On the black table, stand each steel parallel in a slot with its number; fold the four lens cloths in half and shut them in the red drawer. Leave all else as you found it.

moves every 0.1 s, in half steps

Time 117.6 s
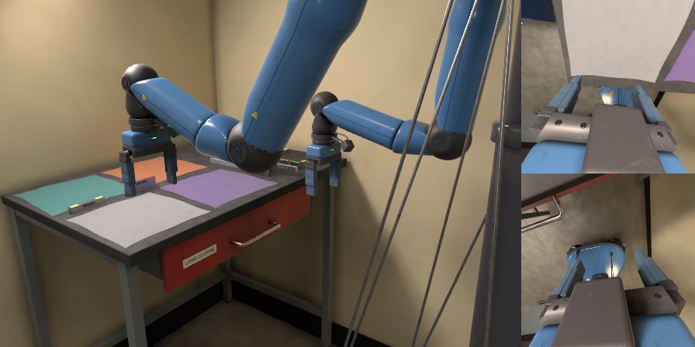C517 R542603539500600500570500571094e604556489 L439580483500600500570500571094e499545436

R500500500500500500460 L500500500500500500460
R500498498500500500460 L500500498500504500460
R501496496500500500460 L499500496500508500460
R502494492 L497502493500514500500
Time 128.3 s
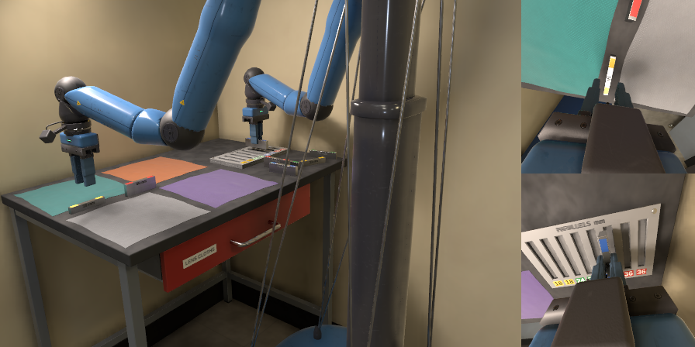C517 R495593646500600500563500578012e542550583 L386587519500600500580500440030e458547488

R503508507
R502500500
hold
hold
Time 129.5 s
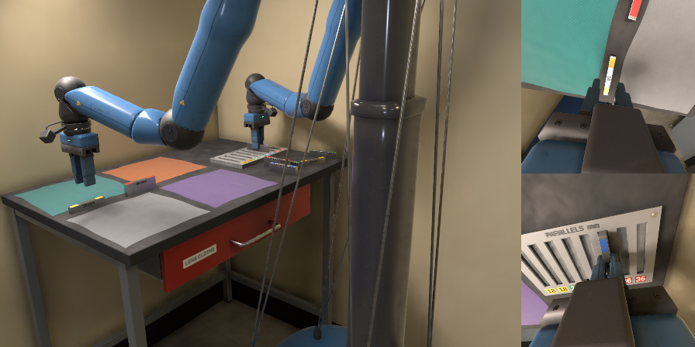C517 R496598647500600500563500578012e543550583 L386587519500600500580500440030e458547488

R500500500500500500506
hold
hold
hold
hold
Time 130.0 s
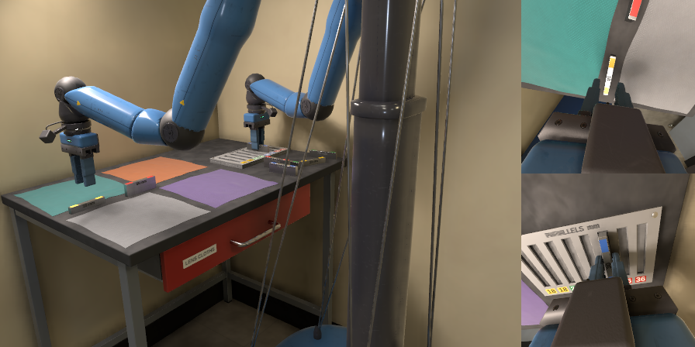C517 R496598647500600500563500578018e543550583 L386587519500600500580500440030e458547488

hold
hold
R500486500
R500472498500500500503
R504466493
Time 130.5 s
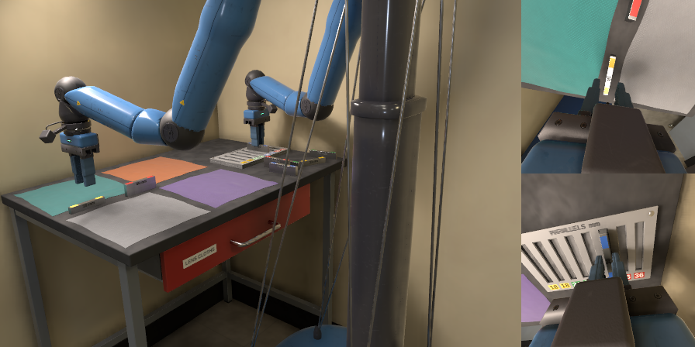C517 R496594647500600500563500578018e543550584 L386587519500600500580500440030e458547488

R508468481
R514482460
R521496437
R523500425
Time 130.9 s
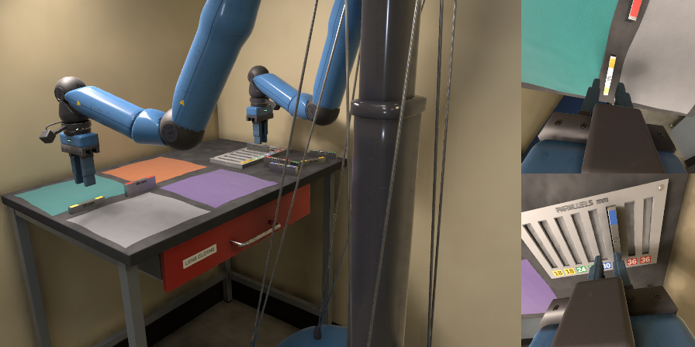C517 R499591636500600500563500578021e546552577 L386587519500600500580500440030e458547488

R526500420
R528500420
R526502420
R526502420
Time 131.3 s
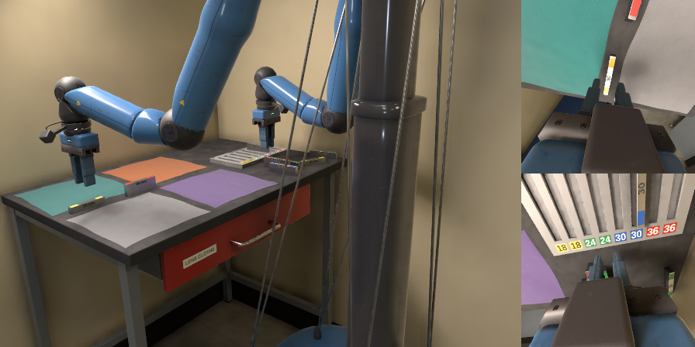C517 R505591618500600501563500578021e556556564 L386587519500600500580500440030e458547488

R526502420
R525500423
R524502429
R519506445
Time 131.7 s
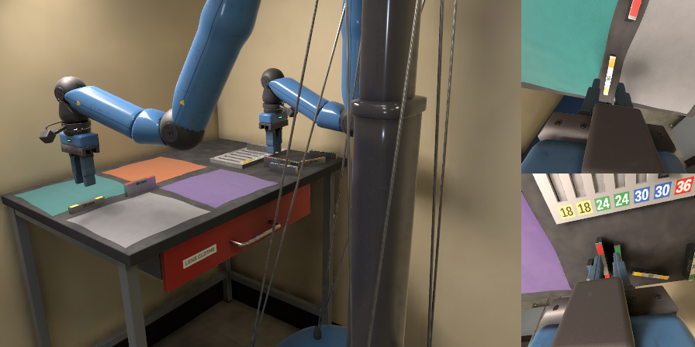C517 R510591602500600501563500578021e567557552 L386587519500600500580500440030e458547488

R512512462
R506520481
R504526493
R500528498
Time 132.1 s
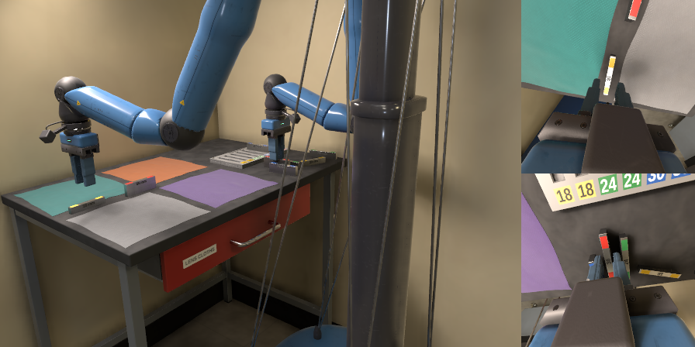C517 R512596598500600500563500578021e572556549 L386587519500600500580500440030e458547488

R500524500
R500512500
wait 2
R500500500500500500479
hold
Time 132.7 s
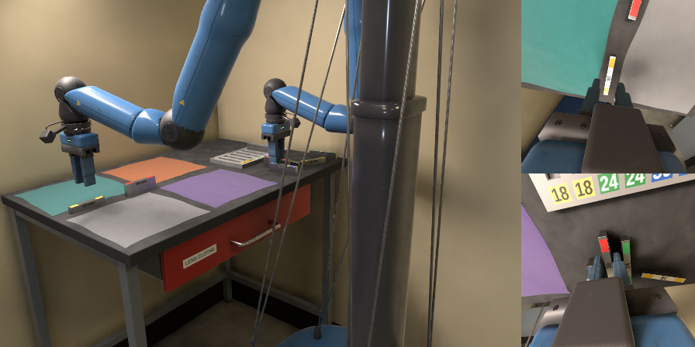C517 R512599598500600500563500578021e572556548 L386587519500600500580500440030e458547488

hold
hold
hold
hold
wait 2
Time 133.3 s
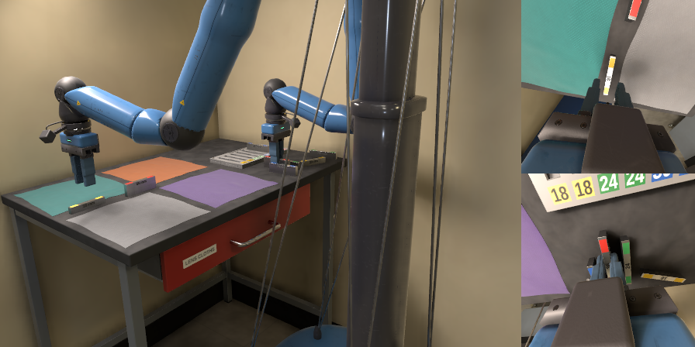C517 R512599598500600500563500578012e572556548 L386587519500600500580500440030e458547488

R500484500
R502470502
R504462511
R505460525
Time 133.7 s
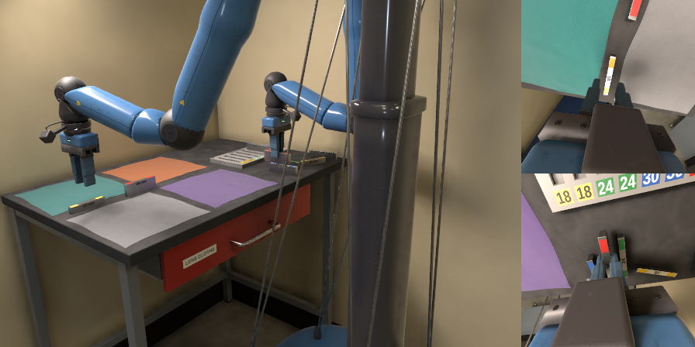C517 R512593600500600500563500578012e571556549 L386587519500600500580500440030e458547488

R513474549
R519490569
R521496580
R522496584
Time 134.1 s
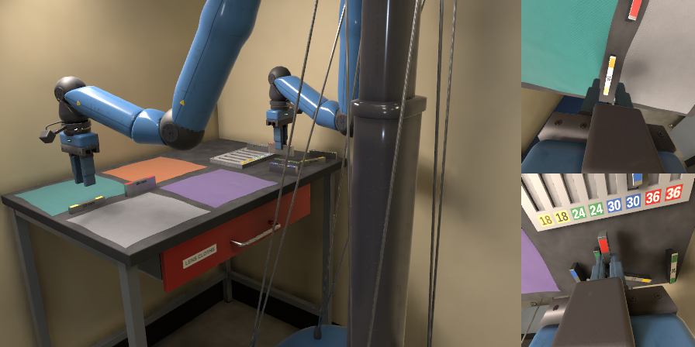C517 R516590615500600499563501578012e564557555 L386587519500600500580500440030e458547488

R522496584
R521494582
R512494582
R502496584
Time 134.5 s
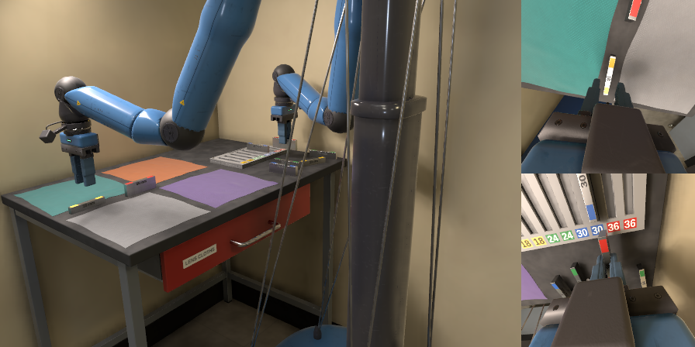C517 R520590634500600500563500578012e558556566 L386587519500600500580500440030e458547488

R486498583
R470500578
R457500573
R451498564
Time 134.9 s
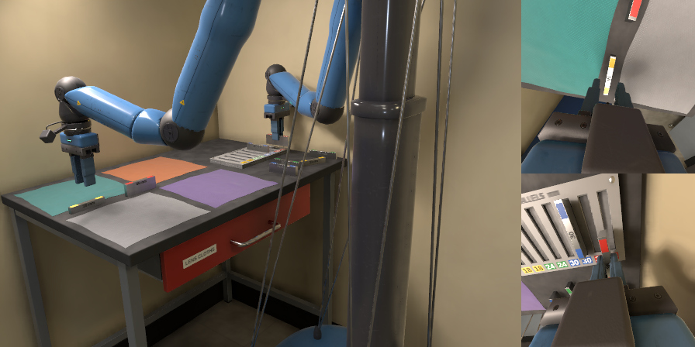C517 R513591651500600500563500578012e550552581 L386587519500600500580500440030e458547488

R453498552
R464500540
R477504526
R487510512
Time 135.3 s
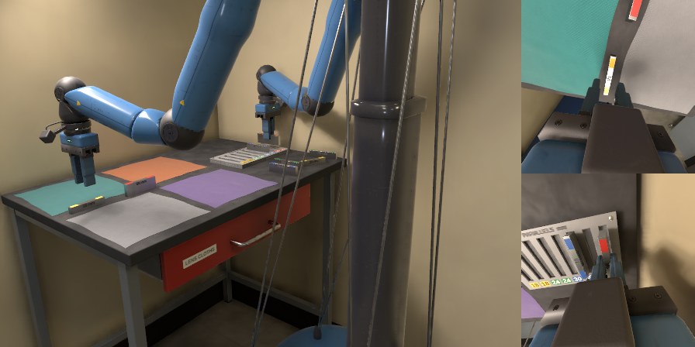C517 R506592659500600500563500578012e544548590 L386587519500600500580500440030e458547488

R495512503
R500512500
R500510498
R500508498
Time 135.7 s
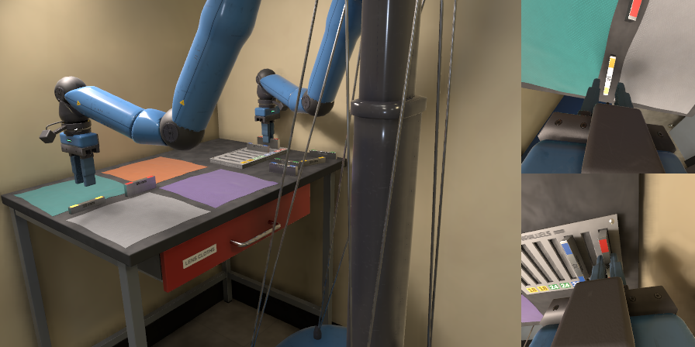C517 R505595659500600500563500578012e544548590 L386587519500600500580500440030e458547488

R500508500
R500506500
R500502498
hold
hold
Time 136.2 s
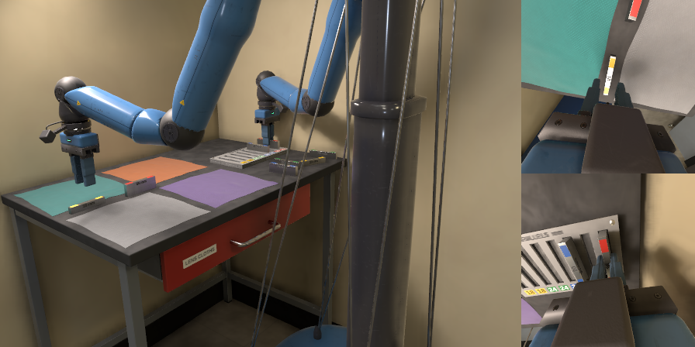C517 R505597659500600500563500578012e544548590 L386587519500600500580500440030e458547488

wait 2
R502500500500500500510
R502500500500500500506
hold
R500500500
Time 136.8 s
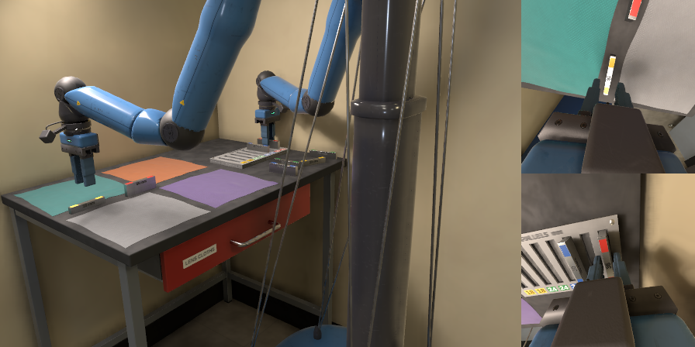C517 R506597659500600500563500578022e544548590 L386587519500600500580500440030e458547488

hold
hold
hold
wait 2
R500486500
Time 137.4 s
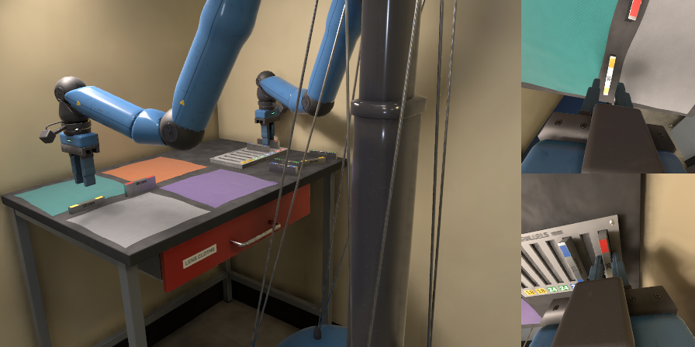C517 R506596659500600500563500578018e544548590 L386587519500600500580500440030e458547488

R502472498500500500508
R507468493
R519472485502498498500
R538484473505494497500
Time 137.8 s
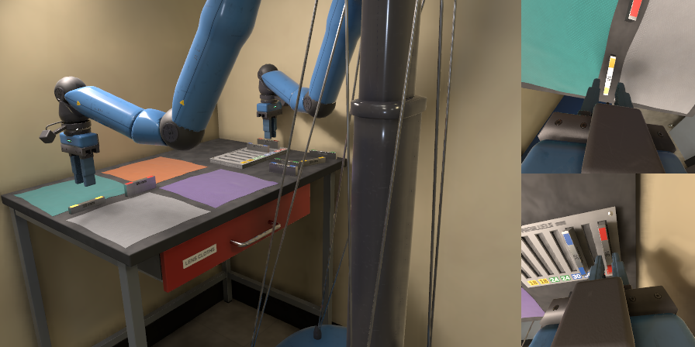C517 R509590657501600502561498579023e545548588 L386588519500600500580500440030e458547488

R554496462507492495500
R566502456507492493500
R568502454507492493500
R569502452509490494500
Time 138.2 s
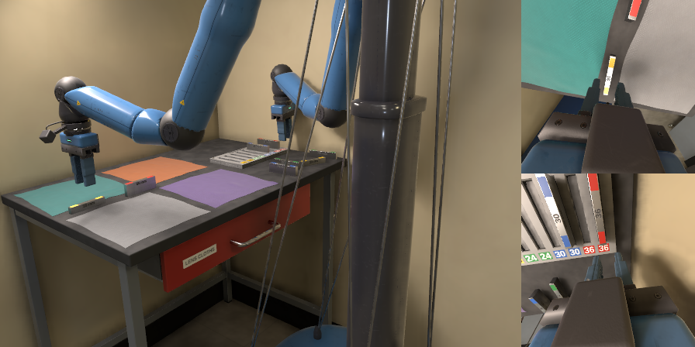C517 R523590647505600508556491582026e553554576 L386587519500600500580500440030e458547488

R569502452509490494500
R569502452507492493500
R568502454507492493500
R570506457505494495500
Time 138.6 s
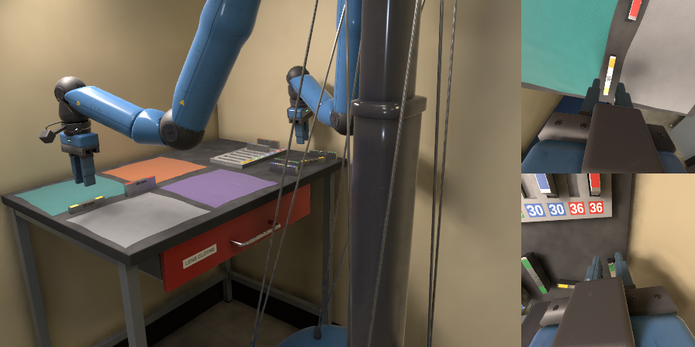C517 R538591636508599515550483585026e562557559 L386587519500600500580500440030e458547488

R569510459
R562510463
R551512471
R534516482
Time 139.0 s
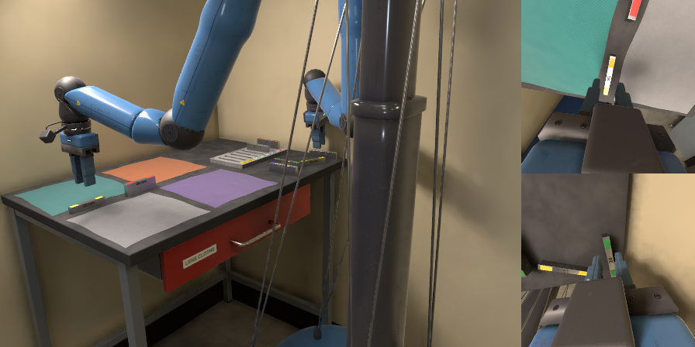C517 R551593629508598515549483585026e566556546 L386587519500600500580500440030e458547488

R520520492
R511522498
R504524501
R502522502
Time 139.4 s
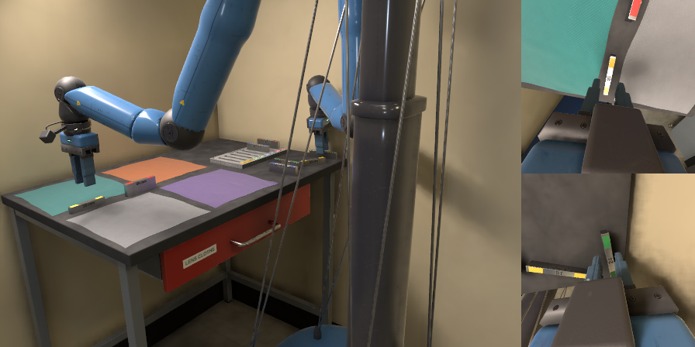C517 R553599629509598515549483585026e567556544 L386587519500600500580500440030e458547488

R501520504
R502510502
hold
R500500500
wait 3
R500498500500500500474
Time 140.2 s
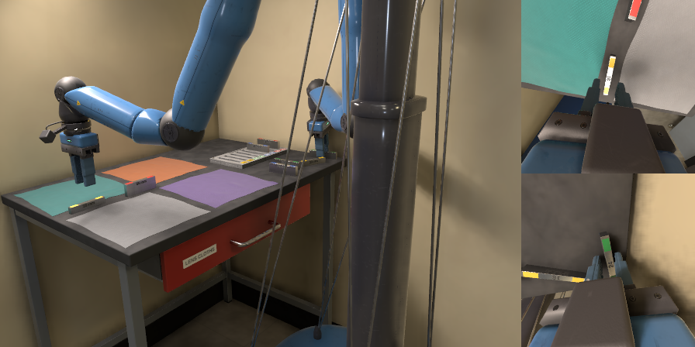C517 R553601629509598515549483585026e567556543 L386587519500600500580500440030e458547488

hold
hold
hold
hold
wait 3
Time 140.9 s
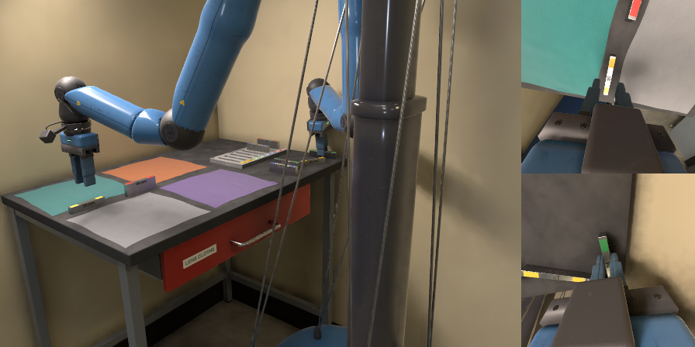C517 R553600629509598515549482585012e567556544 L386587519500600500580500440030e458547488

R500486500
R498470500
R488462498500502502500
R473462495498502502500
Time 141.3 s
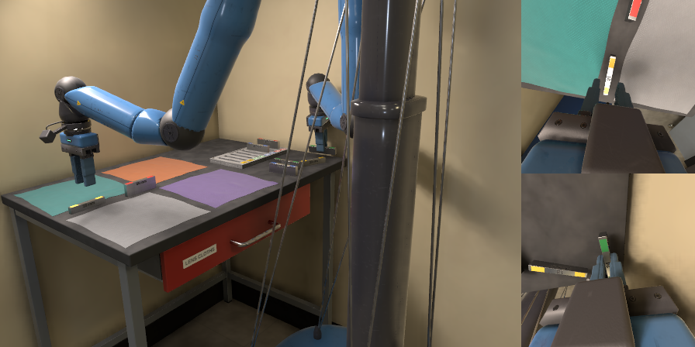C517 R552595629508599515550483585012e566556545 L386587519500600500580500440030e458547488

R447474490495504503500
R425490485493508505500
R416496483491510506500
R412498483491508506500
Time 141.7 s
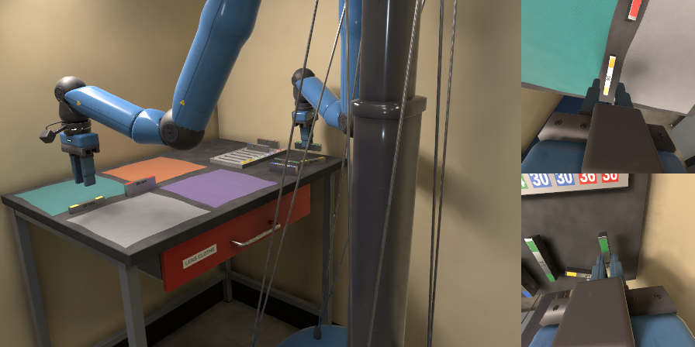C517 R537592626506599509555489583012e566557551 L386587519500600500580500440030e458547488

R412496483493508507500
R411496485490510508500
R410496490490510508500
R411498497493508507500
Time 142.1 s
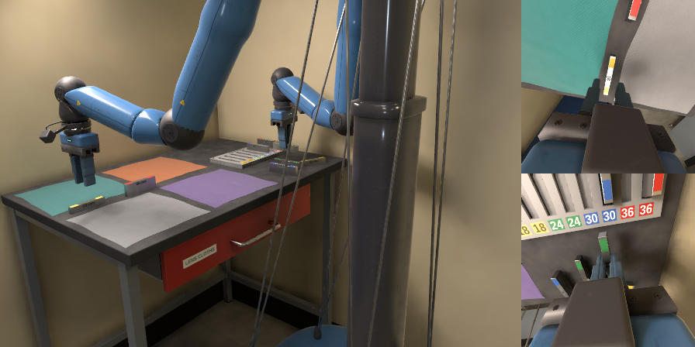C517 R517592623502600503561497579012e561557559 L386587519500600500580500440030e458547488

R412500511495506505500
R414500524
R420502535
R424502542
